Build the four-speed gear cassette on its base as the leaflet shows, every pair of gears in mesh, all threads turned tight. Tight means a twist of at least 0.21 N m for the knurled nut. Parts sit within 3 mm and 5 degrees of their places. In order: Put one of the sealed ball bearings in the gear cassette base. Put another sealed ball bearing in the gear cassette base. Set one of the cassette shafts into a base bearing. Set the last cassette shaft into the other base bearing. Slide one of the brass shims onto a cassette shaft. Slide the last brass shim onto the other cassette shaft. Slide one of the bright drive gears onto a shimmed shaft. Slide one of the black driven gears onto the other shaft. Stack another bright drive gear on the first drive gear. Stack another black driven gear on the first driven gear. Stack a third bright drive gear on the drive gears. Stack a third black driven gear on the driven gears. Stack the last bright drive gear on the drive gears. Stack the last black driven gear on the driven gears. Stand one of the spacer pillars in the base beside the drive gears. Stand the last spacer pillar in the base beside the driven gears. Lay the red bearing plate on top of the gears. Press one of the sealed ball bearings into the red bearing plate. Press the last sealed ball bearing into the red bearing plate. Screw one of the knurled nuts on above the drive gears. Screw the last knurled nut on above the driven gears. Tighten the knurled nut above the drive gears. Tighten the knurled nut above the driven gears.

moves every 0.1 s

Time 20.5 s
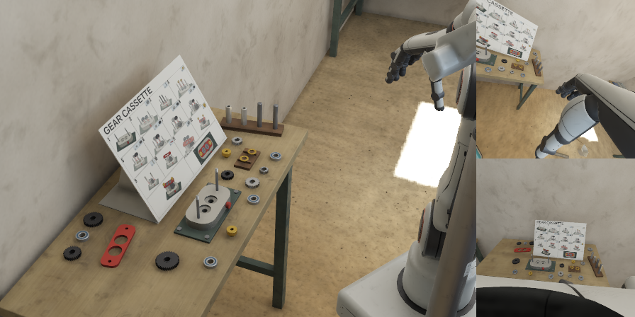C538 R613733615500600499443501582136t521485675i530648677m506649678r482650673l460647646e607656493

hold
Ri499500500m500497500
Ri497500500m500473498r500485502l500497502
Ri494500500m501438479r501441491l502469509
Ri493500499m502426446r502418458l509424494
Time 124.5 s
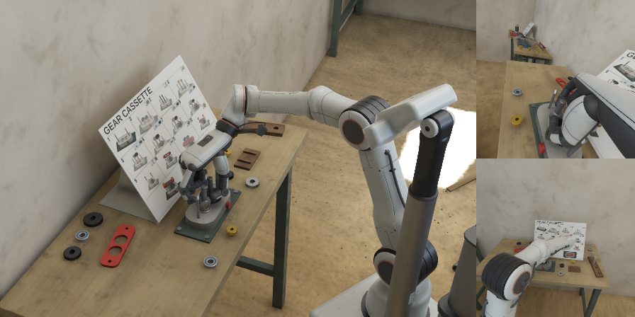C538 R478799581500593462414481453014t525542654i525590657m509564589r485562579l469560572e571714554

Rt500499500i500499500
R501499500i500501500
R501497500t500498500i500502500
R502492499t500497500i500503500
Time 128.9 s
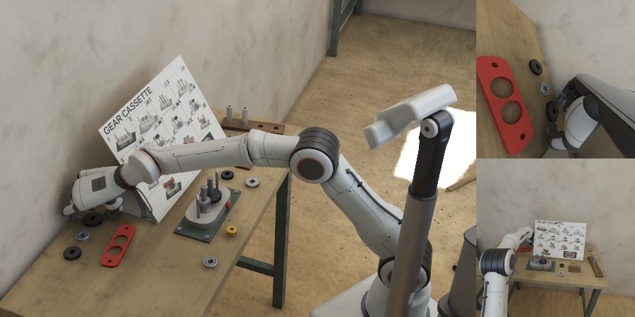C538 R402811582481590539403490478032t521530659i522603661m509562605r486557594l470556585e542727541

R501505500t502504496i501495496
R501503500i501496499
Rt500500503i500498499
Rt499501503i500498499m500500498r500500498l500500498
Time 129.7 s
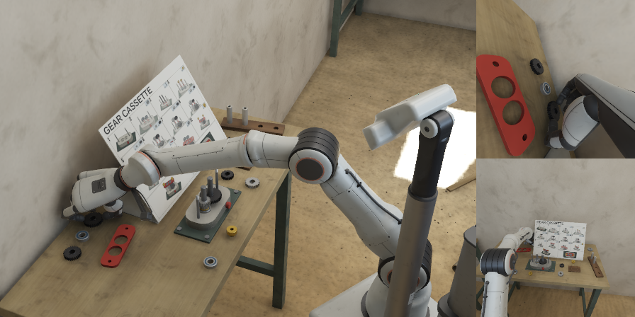C538 R402812582481590539403489478026t523534655i524599656m509562601r486558590l470556581e542727541

R502500500m500500497l500501498
R502499500500501500500t501507498i501492498r500501498
R502498500
R501496500t500507498i501490497m500500498r500501498l501500499
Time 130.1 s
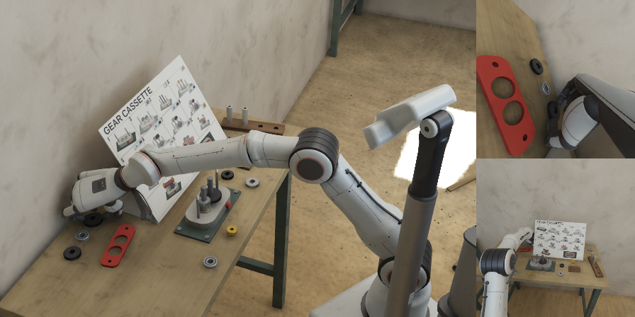C538 R402812582481590539403489479025t524534654i523599657m509562598r486559587l469557579e542727541

R501493500
R503489499500499500500t501509498i502489496m500500498r500500498l500500498
R507486496500498500500
R518486490500496501500t501511497i502488495m500500498r500501498
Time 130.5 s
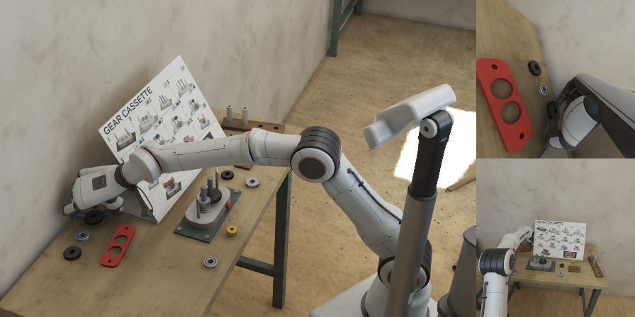C538 R403809581481590539403489477025t524534654i524599657m509562596r486559585l469557577e544726541

R530489483500494500500
R539491478500492500500t501512497i502487495l501501499
R544494475500491500500
R547497474500491499500t501513496i503485494m500501499r499500498l500501499
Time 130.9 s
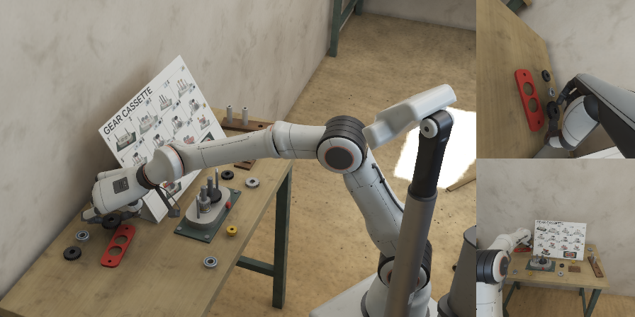C538 R419805572475589537407488466025t524534654i523599657m509562594r486560584l470558576e559716537

R546499473499491499500
R546501473499491499500t501514496i503484493m500501498l500500499
R546503474499491499500
R542507476499491498500t501516496i502483493m500500498r500501498l501500499
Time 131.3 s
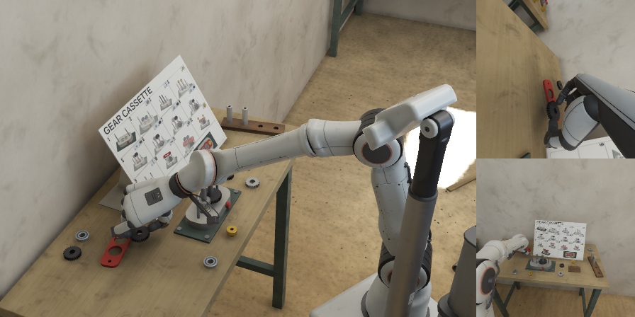C538 R438806560470589534412488454026t524534654i524599657m509563592r485559582l469558575e576709532

R536509480499492498500
R524510488499495498500t501517495i503482492l500501498
R512510494499497499500
R505509498t501517495i503481492m500501498r500501499
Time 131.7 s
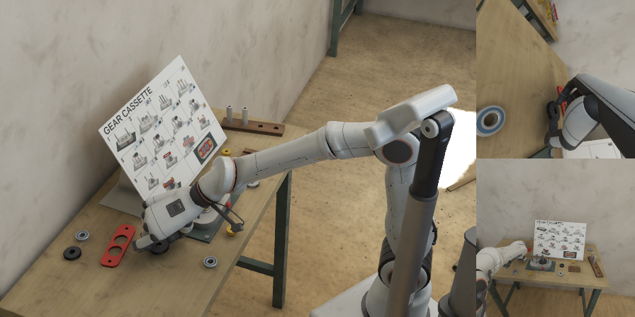C538 R448809554468589532416489447025t523535655i523599657m509563591r486560581l469559573e583707530

R502505500499500499500
R501502500
R501502500
R501501500
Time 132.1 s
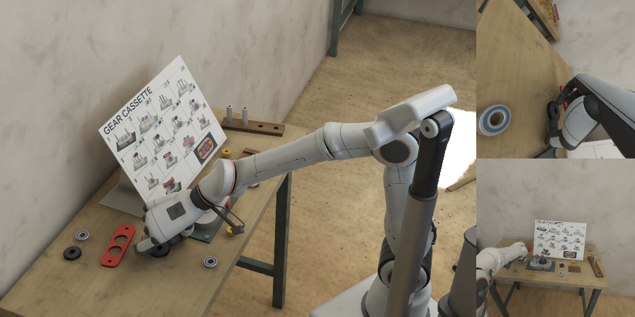C538 R449812554469590531416489447026t523535655i523599657m509564589r486561580l469559573e582707530

hold
hold
R501499500t501509498i502490496
R501498500t501500500i500499500
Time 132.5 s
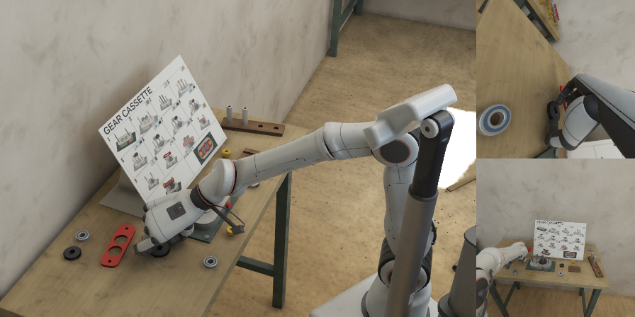C538 R449812554469590531416489447026t522535655i523599657m509564589r486561580l469559573e582707530

R501496500t500499500i500501500
R501494500t500498500i500502500
R501490500t499498500i500503500
R501488500t498495506i498505505m500499505r500499502l501498503
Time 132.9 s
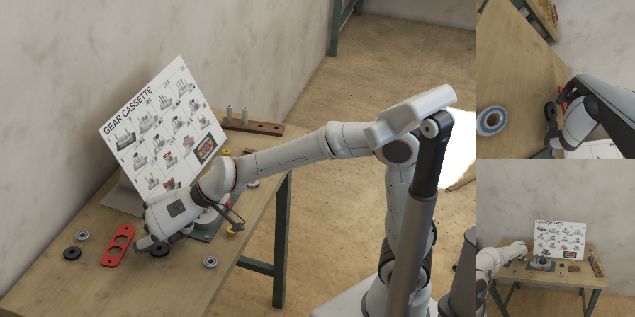C538 R449809554469590531416489447030t522532655i523602658m509564589r486561580l469559573e583707530

R500490501498500499500t497496506m500499508l501497504
R500495501495501498500t498498504i499501503m500500508r500497508l501496505
R501498501494502497500m500500508r500499506l501499507
R501497501495501498500m500499507r500499504l501500505
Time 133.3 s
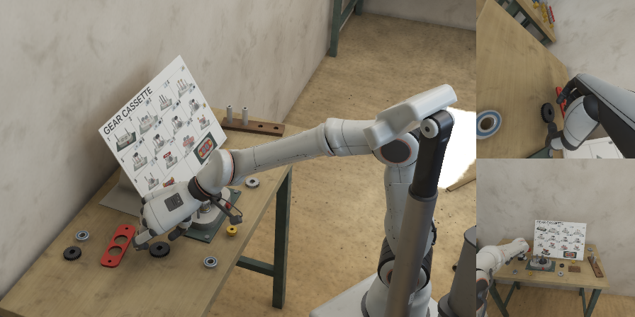C538 R449807554472592526415488449034t520529661i522604662m509563599r486558587l469555579e583707530

R501497501495501498500t502500500m500499506r500500503l500501504
R501498501495502498500r500500503l501500503
R500498500494502497500r500500503
R501498500494501497500r500500503
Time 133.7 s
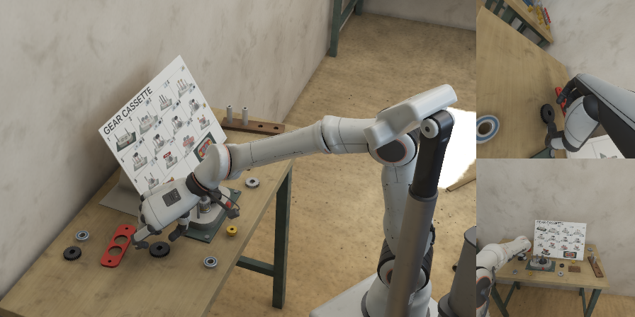C538 R449807553476596518413488452033t522529661i522604662m509562605r486558592l470556584e581707531

R501498500494501497500r500499502
R501498500493502497500r500499502
R501498500493502497500
R501498500493502497500
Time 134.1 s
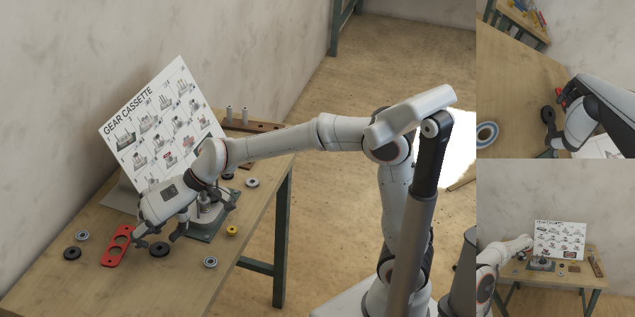C538 R449806553481598509411487455033t522529661i522604662m509562605r486557594l470556584e579708533

R501498500492502497500
R501499500492502497500
R501499500492502497500
R501499500492502496500
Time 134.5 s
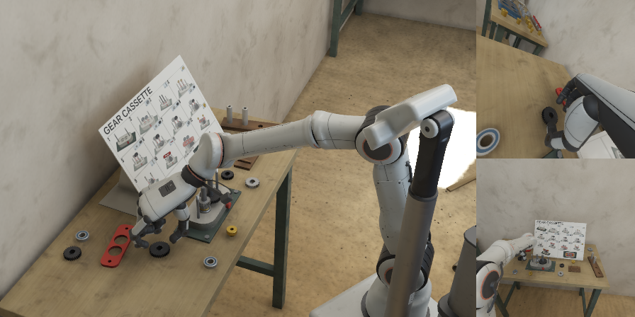C538 R450806552486599498410486459033t522529661i522604662m509562605r486557594l470556584e576709535

R501499500493502496500
R501501500493502497500
R501500500493501498500
R501500500494501497500
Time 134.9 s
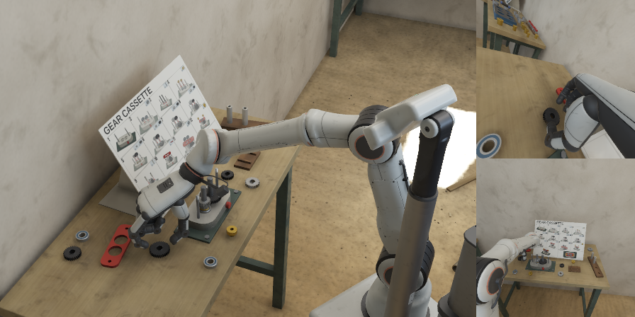C538 R450806551491599487408487464033t522529661i522604662m509562605r486557594l470556584e573710537

R501500501494502497500
R501500501494502498500
R501500500495501498500
R501501500495501498500
